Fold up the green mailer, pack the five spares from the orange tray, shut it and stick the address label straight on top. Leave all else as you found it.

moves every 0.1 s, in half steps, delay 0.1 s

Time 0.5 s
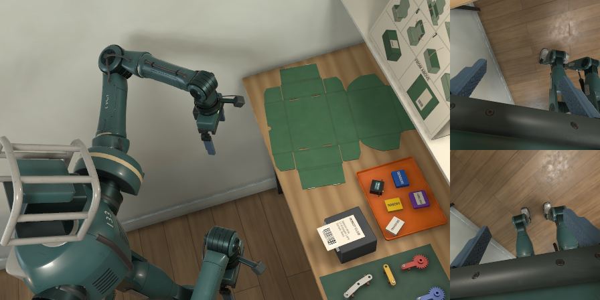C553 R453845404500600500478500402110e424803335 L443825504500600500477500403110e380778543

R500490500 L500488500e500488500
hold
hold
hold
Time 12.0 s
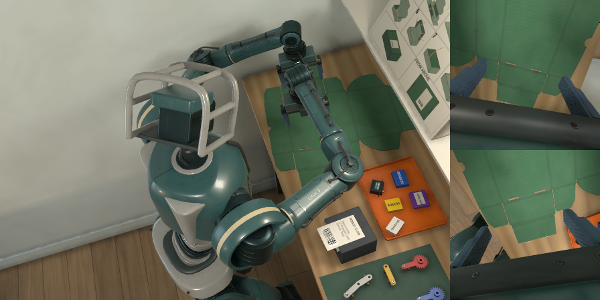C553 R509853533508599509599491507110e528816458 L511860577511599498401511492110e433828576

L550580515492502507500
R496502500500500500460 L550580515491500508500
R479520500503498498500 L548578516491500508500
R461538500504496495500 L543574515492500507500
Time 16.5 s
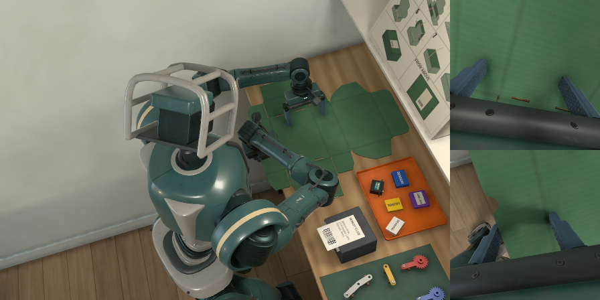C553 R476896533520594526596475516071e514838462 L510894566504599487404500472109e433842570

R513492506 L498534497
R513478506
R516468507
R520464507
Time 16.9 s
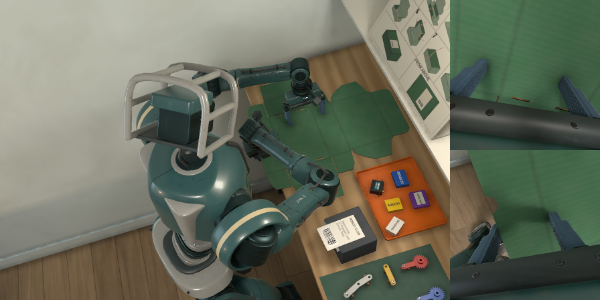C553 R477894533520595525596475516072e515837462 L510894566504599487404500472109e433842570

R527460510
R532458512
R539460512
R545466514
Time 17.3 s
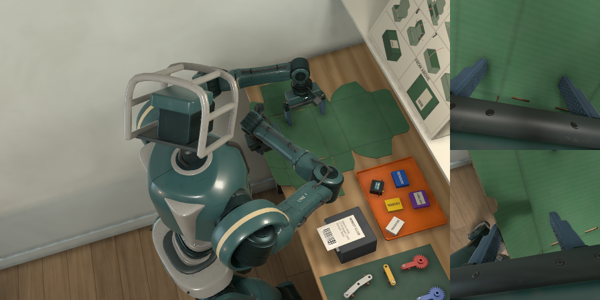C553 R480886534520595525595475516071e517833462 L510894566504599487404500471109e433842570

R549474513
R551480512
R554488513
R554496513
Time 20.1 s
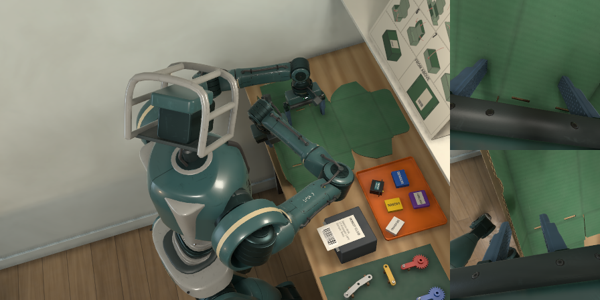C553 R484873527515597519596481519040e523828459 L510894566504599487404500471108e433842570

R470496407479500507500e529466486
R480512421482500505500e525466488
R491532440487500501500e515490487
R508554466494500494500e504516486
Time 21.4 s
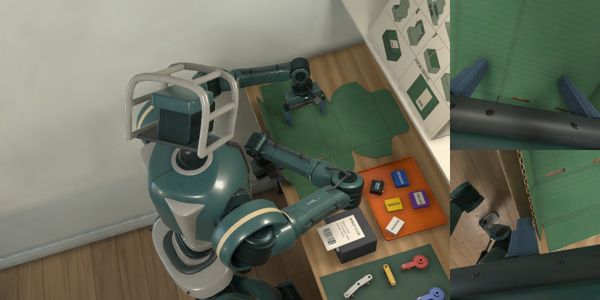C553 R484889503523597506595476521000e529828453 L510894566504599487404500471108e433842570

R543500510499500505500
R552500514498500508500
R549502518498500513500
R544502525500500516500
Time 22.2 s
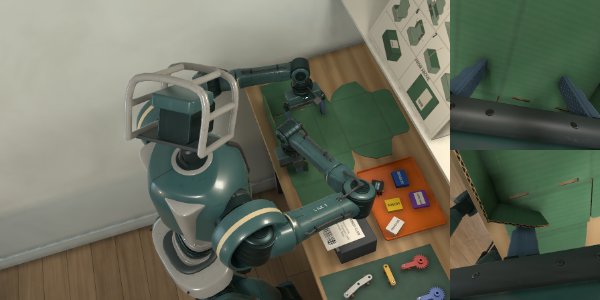C553 R501888513505600507597494522000e535827445 L510894566504599487404500471108e433842570

R506506554504500516500
R495510551503500514500
R487512549503498512500
R476514546501498509500
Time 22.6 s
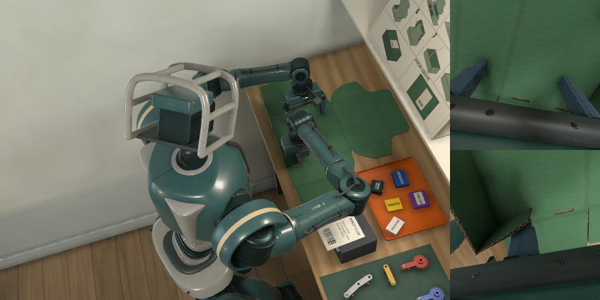C553 R500889523496600509597502522000e532828448 L510894566504599487404500471108e433842570

R468516541e469502539
R462516531
R462516522
R476512514
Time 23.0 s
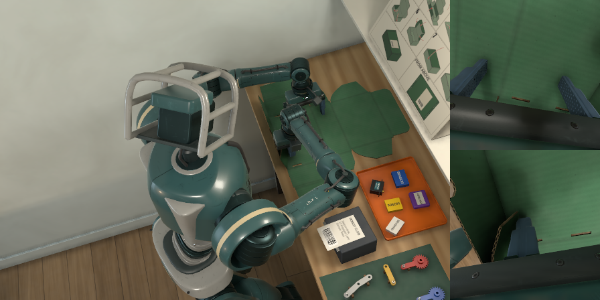C553 R493892530493599509597505523000e526830455 L510894566504599487404500471108e433842570

R496504505
R530502492
R554500478
R556500461501502497500
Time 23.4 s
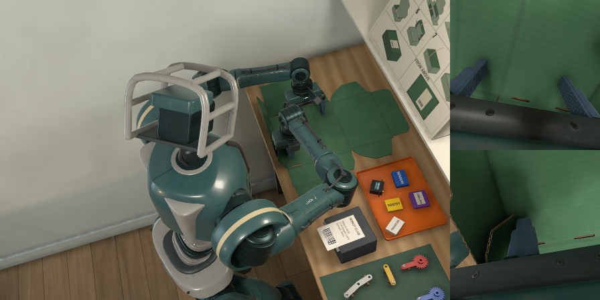C553 R495893530493599509597505523000e525830456 L510894566504599487404500471108e433842570

R545502446499502491500
R528504436496500484500
R510502437495500482500e524488470
R502502460495502487500e514488485
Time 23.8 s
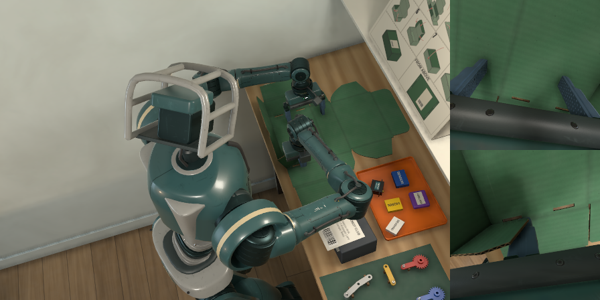C553 R502893517501600508597497523000e533830446 L510894566504599487404500471108e433842570

hold
hold
hold
hold
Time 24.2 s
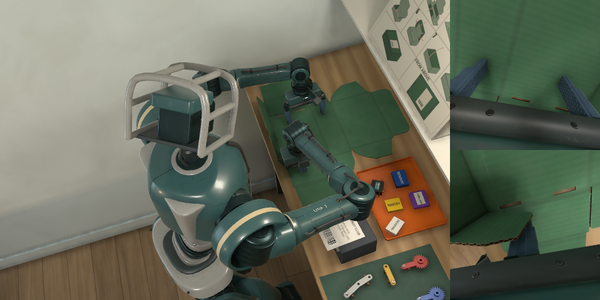C553 R503893514506600507597493522000e535828444 L510894566504599487404500471108e433842570

R517494497501522502540
R534488494504546502540
R542486492504556502540
R540488493504556502540
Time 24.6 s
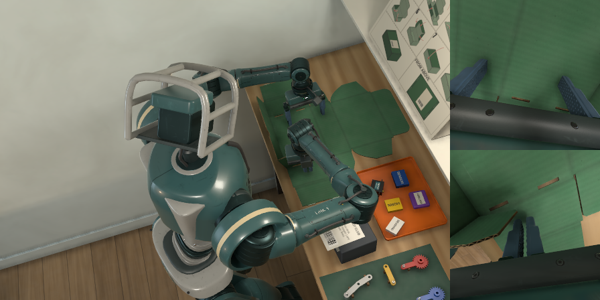C553 R507891513506600507600494500011e536828442 L510894566504599487404500471108e433842570

R540492498505556501535
R542494501505554501500
R544498505507554500500e507500484
R548502507509554499500
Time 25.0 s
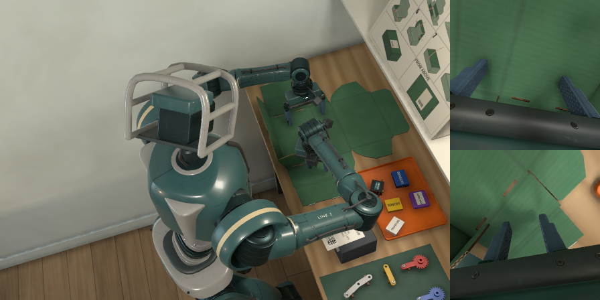C553 R516888512508599509591496459047e538829437 L510894566504599487404500471108e433842570

R547502510510554501500
R545504511510554501500
R547504510510554501500
R547504510510554501500
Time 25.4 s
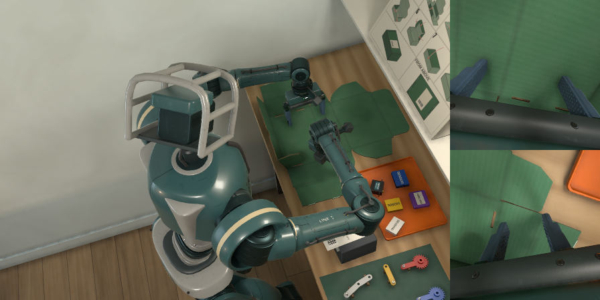C553 R526889513512599512566501425050e539831434 L510894566504599487404500471108e433842570

R548504512510554501500
R544508512508552502500e497504499
R534518508507542500500
R525526507504530500500
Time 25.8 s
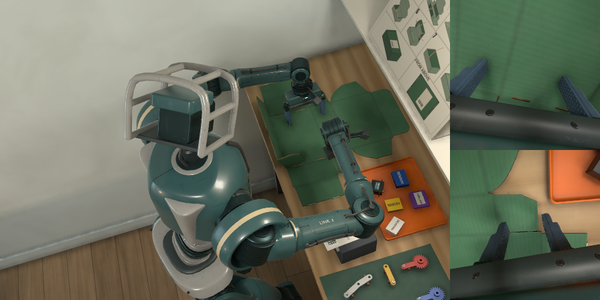C553 R535889515515598513532508406050e538832434 L510894566504599487404500471108e433842570

R515530505503514501500
R506526503
R501518502500500500500
hold
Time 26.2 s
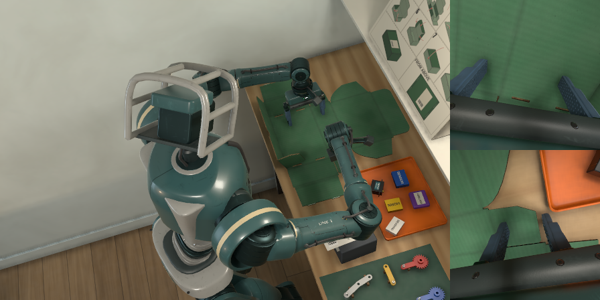C553 R538894516516598514522510403050e537835434 L510894566504599487404500471108e433842570

R501508502
hold
R500508504
R497506515
R495506524
R495504524
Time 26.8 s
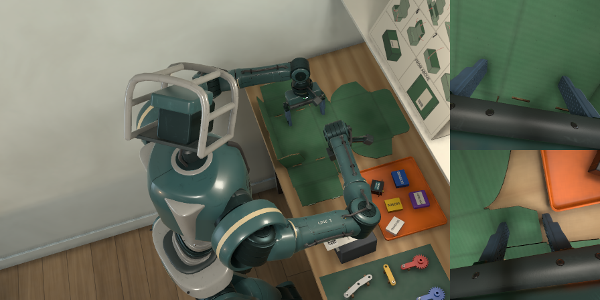C553 R537894517517598513522509403052e536835435 L510894566504599487404500471108e433842570

hold
hold
hold
R498492513
R497480515
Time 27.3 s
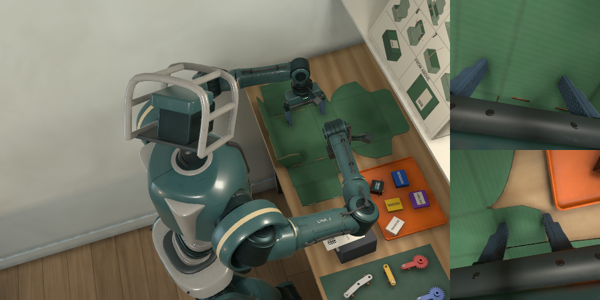C553 R537894518517598512522508403053e536835437 L510894566504599487404500471108e433842570

R496468521
R494460526
R490456535
R489456545
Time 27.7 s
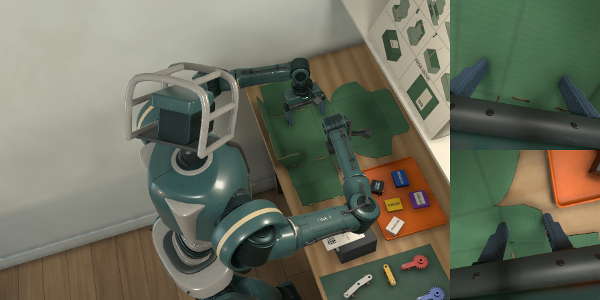C553 R537888519517598512522508403053e536832438 L510894566504599488404500471108e433842570

R486466556504500502507e488474544
R486476564
R485492566505498501500
R484506565507498500500
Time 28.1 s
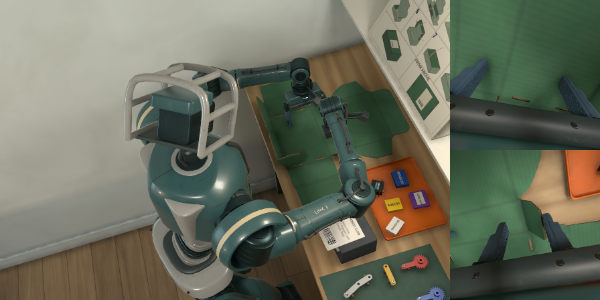C553 R535878528517598511521508403052e534826447 L510894566504599488404500471108e433842570

R486520564511498503500
R486532561512500505500
R489544553515500505500
R491554544517500506500
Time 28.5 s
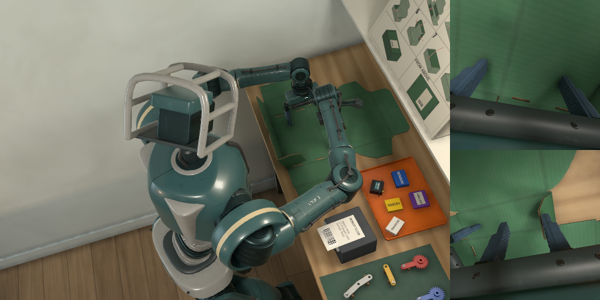C553 R532878541516597518522514403049e527826457 L510894566504599487404500471108e433842570

R494552538518500503500
R495548531515500503500
R497534518510498501500
R500508504503498501500
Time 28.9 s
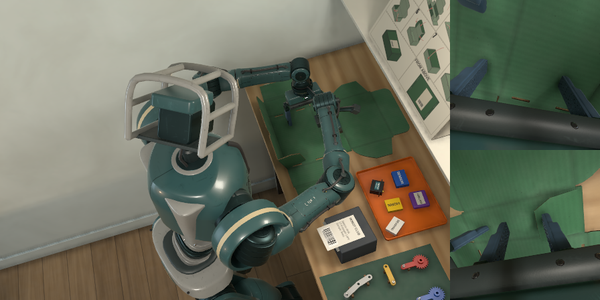C553 R530889549513595529521526406051e522832458 L510894566504599487404500471108e433842570

R506476490493500500500
R509450476485500497500e520464498
R512448456479500496500
R515462441479500496500
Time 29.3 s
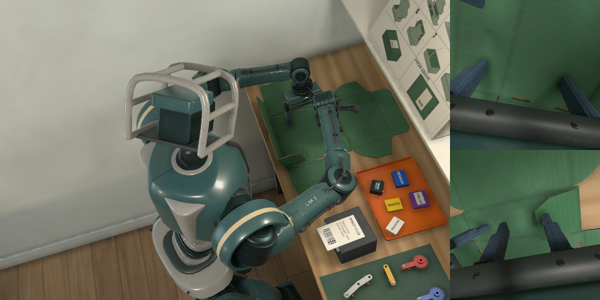C553 R530884547514596525522522405051e524829458 L510894566504599487404500471108e433842570

R517480433485500497500
R518492434490500499500
R513500458
hold
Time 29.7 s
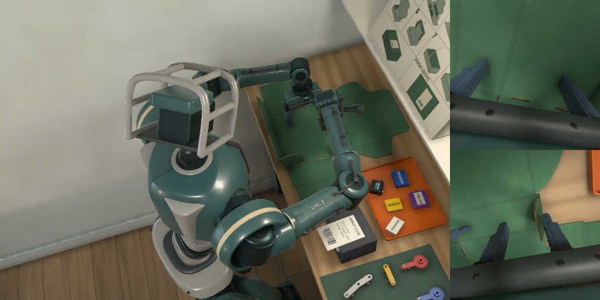C553 R534878531517597515523511403051e533827448 L510894566504599487404500471108e433842570

hold
hold
hold
R503504501498500501500
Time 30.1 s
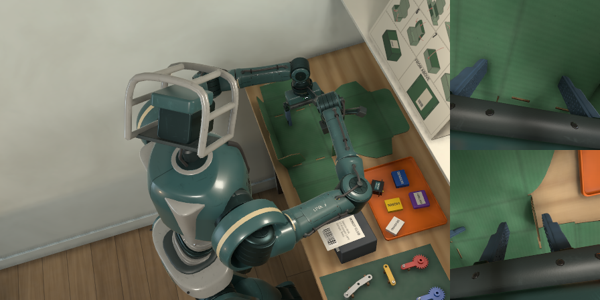C553 R534878531517598514523510403051e533827448 L510894566504599487404500471108e433842570

R497492502497494502540 L503528501498504501500
R485470506494484501540 L516516507498508501500
R475466509491470501539 L525498516499510498460
R470482508492456502500 L523478519502510496460
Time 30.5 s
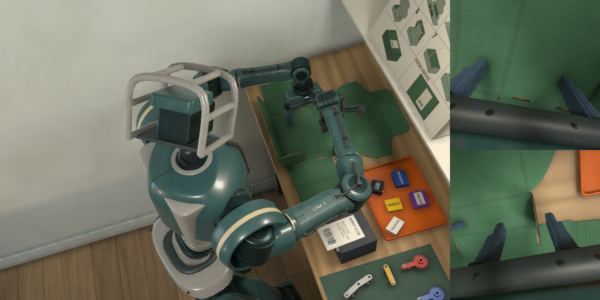C553 R532875531516598513528508404065e533825449 L511894567504599487404500473109e435842569

R465494504492450502500e499484510 L504446519507508492460
R463498503492448502500 L479418516514502485460
R462500506492448502500 L456418520519498485460
R462502506492448502500 L435436523519498489460
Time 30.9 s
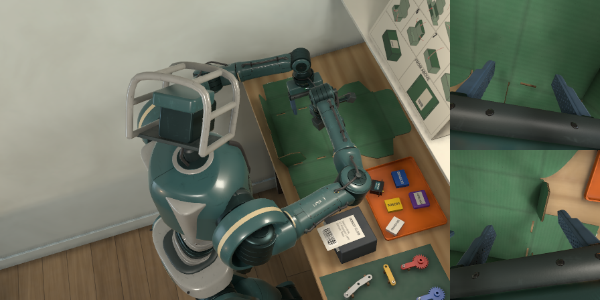C553 R525872532510599511560503420095e532822452 L512884571510599493403508478083e432838572

R464502505492448502500 L419454528519500494460
R463502503490448503500 L409466529519500496460
R462502506490448503500 L402476526518500499460
R464500505492448502500 L396486520513500499460
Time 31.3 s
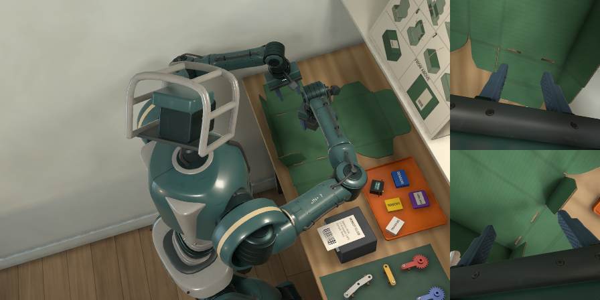C553 R517873533504600508586500450095e530821455 L495872577516598508404517479047e413831578

R463500503492448502500 L394492512511500498463
R464502505492448502500 L395498502509500499500
R466514506492450502500 L402506498505502501500
R471536503494452501500 L415518500504502500500
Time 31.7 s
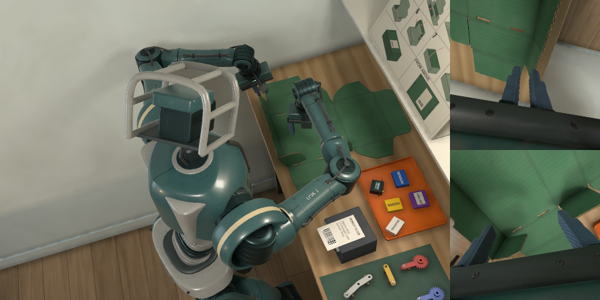C553 R509873534501600503599500487095e526820459 L472870579517597517404520481011e388817578

R480560502497458499500e484518509 L446538506
R489576502500468500500e486526503 L483562514502500499500
R494576501500480500500 L513574518501500497500
R498566501 L529570514500500496500
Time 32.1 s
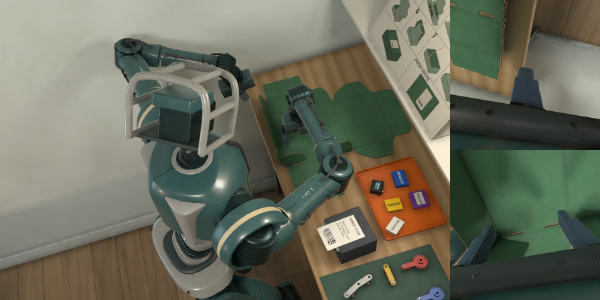C553 R504884535500600500598500519095e522824462 L460878580518596520404522482000e378806575

R500550500 L525548507
R500534500 L511520503
R500526500
R500530500500500500500
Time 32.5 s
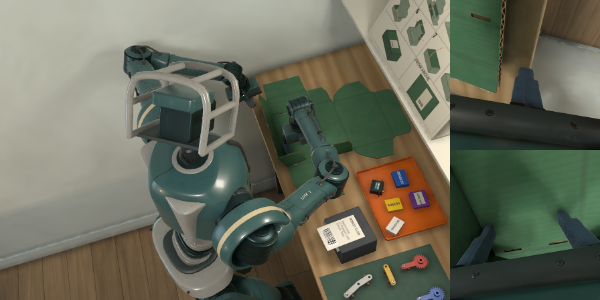C553 R504895535500600500597500522094e520829462 L465888582520596520404523482000e382814576

R500534500
R500536500
hold
hold
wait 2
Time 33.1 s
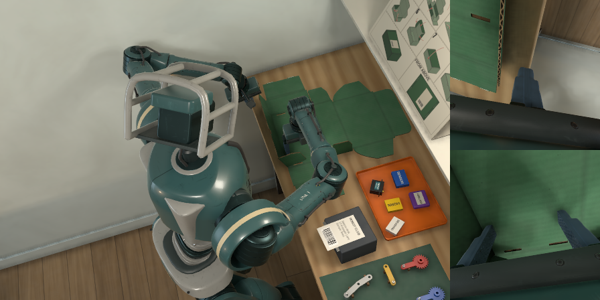C553 R504895535500600500597500522094e519829462 L465888582520596520404524482000e382814576

L503504505
L504504507
hold
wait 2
L522504510500502500500
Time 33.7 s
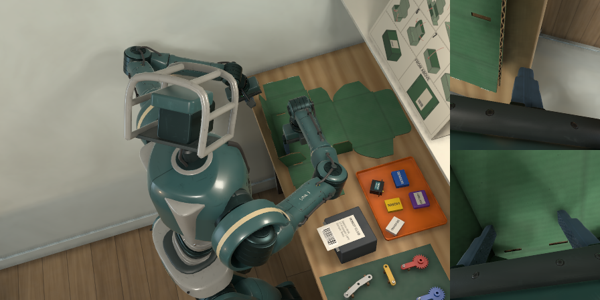C553 R504895535500600500597500522094e519829462 L465888583520596520404524482000e382814576

L542504517500504500500
L549502521499504503500
L548502519500502507500
L549502513497498511500
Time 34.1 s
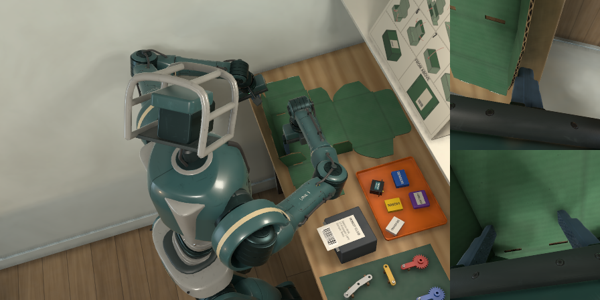C553 R504895535500600500597500522094e519829462 L473888586519596519404522485000e390824577

L551502508495498512500
L550502499491498512500
L550502490488498511500
L546502480486498512500
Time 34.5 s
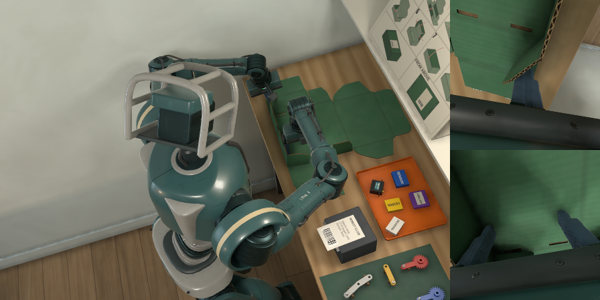C553 R504895535500600500597500522094e519829462 L482888586511598516403514483000e401831577

L542502473486498512500
L535504464486498512500
L527506459486500512500
L516510456488500511500
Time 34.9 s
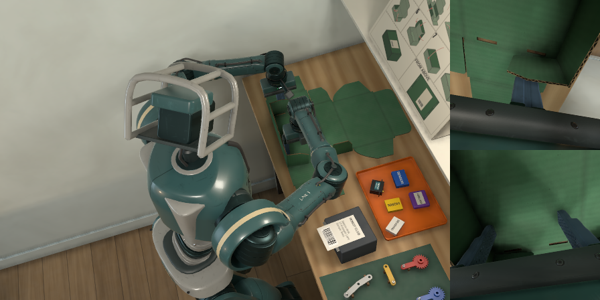C553 R504895535500600500597500522094e519829462 L491888579501600505402502481000e417837575

L505514453490500510500
L494516453
L487518457
L478518462
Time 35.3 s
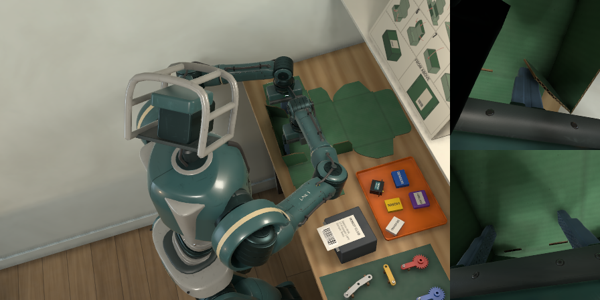C553 R504895535500600500597500522094e519829462 L492889569495600499402495481000e420839574

L473516469498500501500
L481512483
L497506499
L523504524
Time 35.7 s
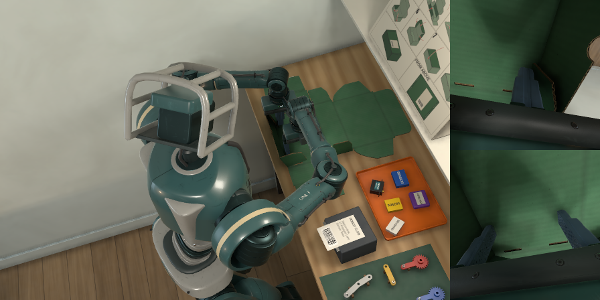C553 R504895535500600500597500522094e519830462 L487892562495600499402495481000e416840574

L540502546
L536502562502500496500
L517502571505500493500
L496504574512500489500
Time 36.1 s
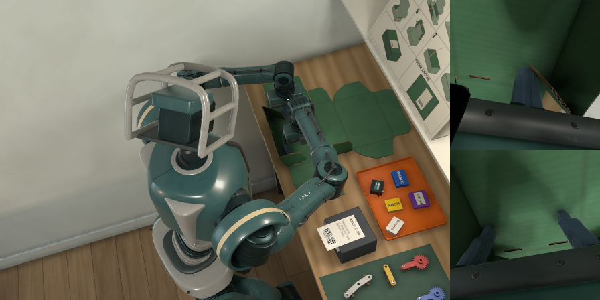C553 R504895535500600500597500522094e519829462 L493892570496600500402496481000e420839574

L482502568516500484500
L485502543
L496504516502500496500
hold
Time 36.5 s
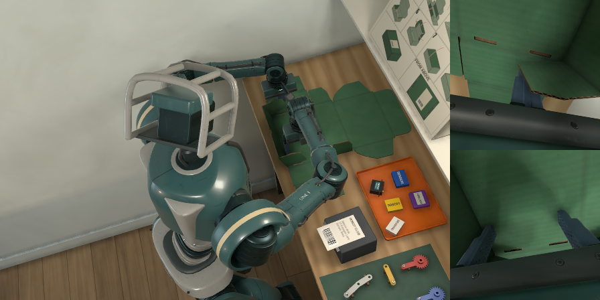C553 R504895535500600500597500522094e519830462 L491892583505600508402506481000e413837576

hold
hold
hold
hold
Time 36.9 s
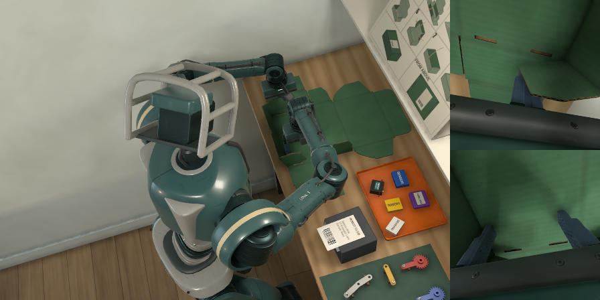C553 R504895535500600500597500522094e519829462 L491892583505600508402507481000e413837576

L501506502
hold
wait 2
L514498513493478500540
L527490524486454496540
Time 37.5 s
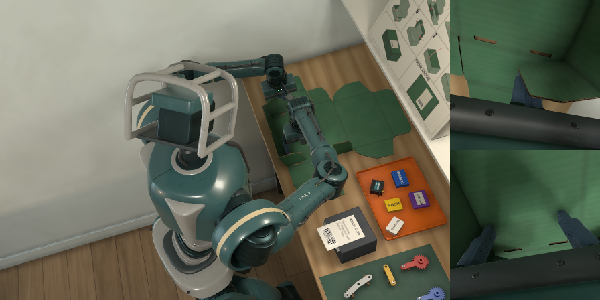C553 R504895535500600500597500522094e519830462 L491892583505600508402507479000e414837575

L534488527484446493540
L533490525484446493540e528498500
L534492522484446496535
L538494522486446496500
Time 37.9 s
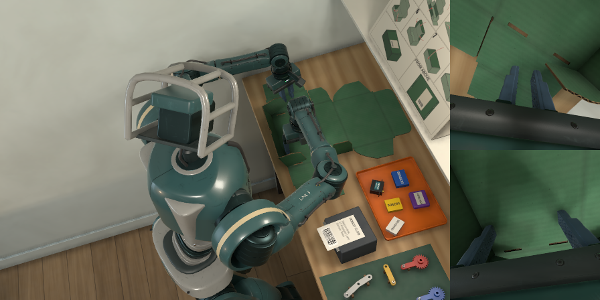C553 R504895535500600500597500522094e519830462 L497889588508600500416507446025e419837575

L542500517488446495500
L544504516491444496500
L546506515492444498500
L547504514492446498500
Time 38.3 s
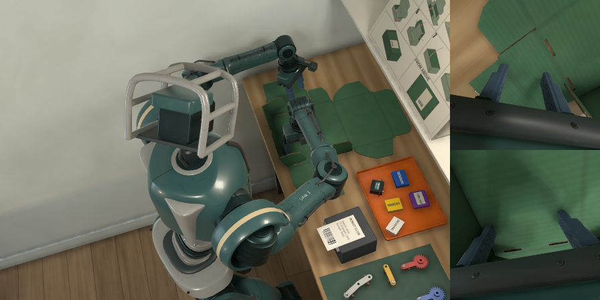C553 R504895535500600500597500522094e519830462 L505888591512599495446502416051e427838573

L546506513491446496500
L546506513491444496500
L546506513490444499500
L546508513490446499500
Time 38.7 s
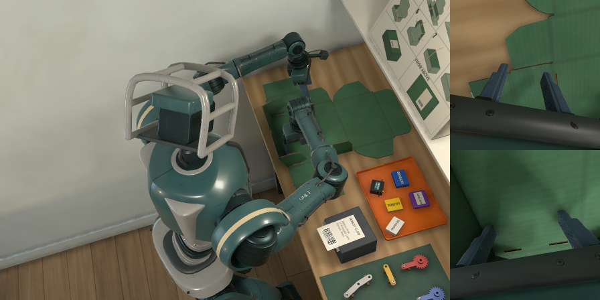C553 R504895535500600500597500522094e519830462 L515888594517598494485496401051e436839570

L536518511494458497500
L526528508496470498500
L513534506497484499500
L506530503
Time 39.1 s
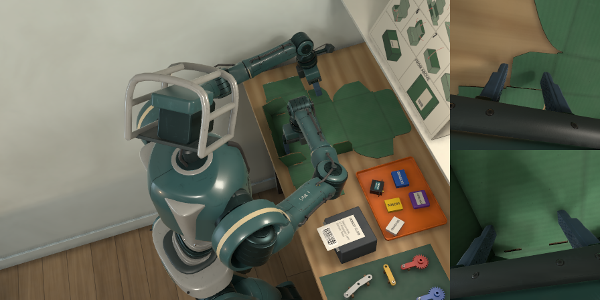C553 R504895535500600500597500523094e519830462 L523892595520598494519490402051e445839566

L502520503500500500500
hold
hold
L499508491
